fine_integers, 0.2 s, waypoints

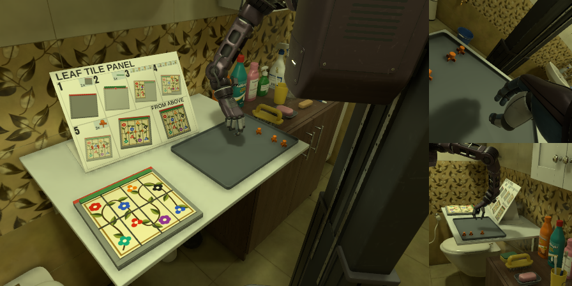R 193 -358 67, 0 0 -100, -64 77 0, 21, tips 12 23 104, 20 57 105, 5 57 105, -8 34 56, -18 33 50. Base. Camera 229 502 577, 3 -83 -55, -100 -7 5
19251,-35792,6653,10740,-29512,25,2132,1232,2276,10413,1952,5671,10515,511,5666,10488,-846,3408,5562,-1807,3287,5034,0,0,0

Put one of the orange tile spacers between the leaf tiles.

15957,-39210,6650,7410,-30518,-10,2168,1213,2249,10417,1952,5690,10519,509,5674,10485,-854,3426,5508,-1782,3291,5050,-6,-3,0
